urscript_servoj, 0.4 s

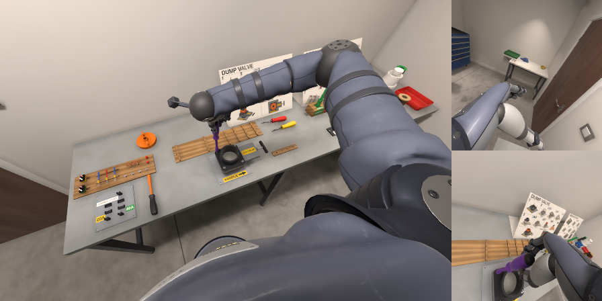R joints 87 33 -106 110 50 -95 121, 523 -156 1120, 0 -2 -100, 78 -63 1, 20, tips 14 27 124, 24 65 125, 5 59 125, -10 43 56, -22 42 51. L joints -1 139 22 138 -97 102 14, 397 404 1463, 74 40 -54, 48 -88 0, 96, tips 15 12 123, 21 -106 124, 4 -106 125, -13 -107 122, -28 -104 102. Torso joints 916. Base. Head -22 57. Camera 114 -26 1613, 50 -21 -84, -38 -92 0
servoj([1.5253, 0.5713, -1.8448, 1.9268, 0.8642, -1.6545, 2.1099]) # right
rq_move(202) # right
set_thumb([0.014, 0.027, 0.124]) # right
set_index([0.024, 0.065, 0.125]) # right
set_middle([0.005, 0.059, 0.125]) # right
set_ring([-0.010, 0.043, 0.056]) # right
set_little([-0.022, 0.042, 0.051]) # right
servoj([-0.0207, 2.4279, 0.3862, 2.4100, -1.6872, 1.7873, 0.2388]) # left
rq_move(0) # left
set_thumb([0.015, 0.012, 0.123]) # left
set_index([0.021, -0.106, 0.124]) # left
set_middle([0.004, -0.106, 0.125]) # left
set_ring([-0.013, -0.107, 0.122]) # left
set_little([-0.028, -0.104, 0.102]) # left
set_torso([0.916])
set_base([0.000, 0.000, 0.0000])
set_head([-0.3898, 1.0001])

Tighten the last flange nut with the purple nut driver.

servoj([1.6213, 0.8245, -1.9726, 2.0403, 0.7361, -1.0039, 1.3667]) # right
rq_move(242) # right
set_thumb([0.017, 0.049, 0.117]) # right
set_index([0.021, 0.048, 0.120]) # right
set_middle([0.005, 0.054, 0.123]) # right
set_ring([-0.010, 0.042, 0.056]) # right
set_little([-0.021, 0.041, 0.051]) # right
servoj([-0.0177, 2.4265, 0.3850, 2.4107, -1.6873, 1.7879, 0.2370]) # left
set_base([0.000, 0.000, -0.0001])
set_head([-0.3877, 0.9980])
